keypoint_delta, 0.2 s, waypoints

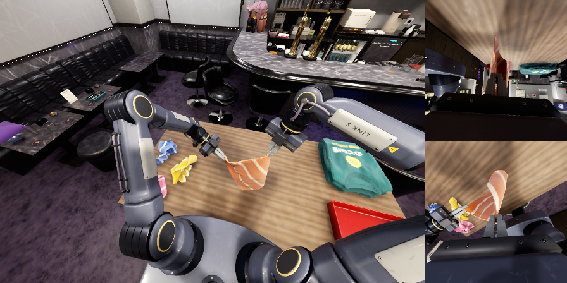R 211 424 306, -20 98 -5, 66 10 -75, 3. L 55 593 393, 71 57 -41, 52 -3 85, 3. Base. Camera 819, 0 76 65, 100 0 0

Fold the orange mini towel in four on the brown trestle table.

R500500500497499503503500496 L500500500497500497501500505 B500501500
